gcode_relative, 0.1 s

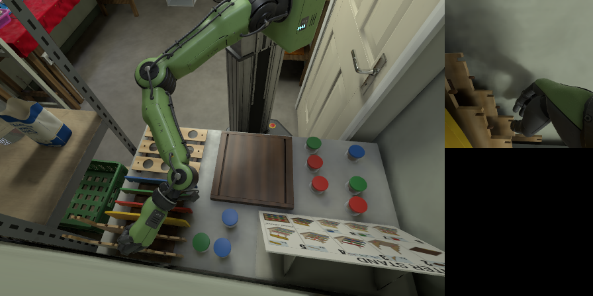R 362 -764 150, -34 -76 -55, 81 -53 23, 16, tips 15 31 125, 24 62 125, 6 62 125, -10 40 66. Base. Camera 590 -572 741, -47 23 -85, 52 85 -6

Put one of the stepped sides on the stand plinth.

G91 G1 X-1.9 Y-11.3 Z2.3 A0.2 B-0.7 C-1.3 S15.5
